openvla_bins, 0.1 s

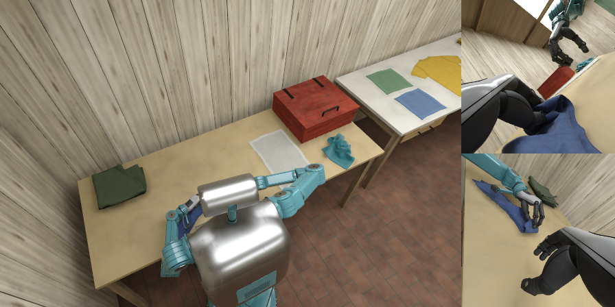R 33 257 1606, -8 66 75, -92 -33 20, 50, tips 15 14 124, 21 79 126, 4 80 126. L -154 270 1665, 55 -3 83, -43 85 32, 1, tips 15 -37 125, 22 -53 126, 5 -54 126. Base. Camera 2299, -4 -62 -78

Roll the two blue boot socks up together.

128 128 128 128 128 128 133 128 128 128 128 128 128 128 128 128 128 126 127 128 128 128 63 128 136 129 127 119 130 128 125 128 128 128 128
